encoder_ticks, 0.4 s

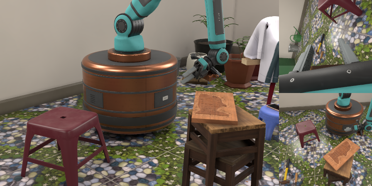R joints -55 42 129 -60 71 43, 480 284 426, 44 -81 -40, -70 -3 -71, 56. Camera 2113 74 872, -95 -1 -30, 0 100 -1
1419,2524,3516,1362,2855,2534,56

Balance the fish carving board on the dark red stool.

1327,2591,3499,1208,2929,2719,56
